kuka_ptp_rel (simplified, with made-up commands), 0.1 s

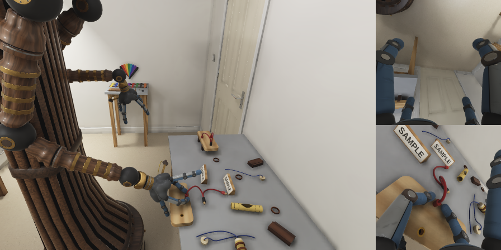R joints 2 -27 -2 92 12 -3 77, 518 -225 37, 88 2 -47, 2 -100 0, 26, tips 0 -23 179, 143 0 160, 0 22 179, -146 0 158. L joints -8 -51 21 140 2 -76 -32, 238 424 190, 23 26 -94, -87 48 -8, 195, tips 0 110 179, 110 0 179, 0 -110 179, -110 0 179. Torso joints 605. Base. Camera 380 -902 757, 16 88 -45, 99 -15 6

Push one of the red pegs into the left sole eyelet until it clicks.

R: PTP_REL {A1 1.69, A2 0.66, A3 -1.14, A4 2.75, A5 -3.54, A6 -8.56, A7 2.73}
R: GRIP(25.5)
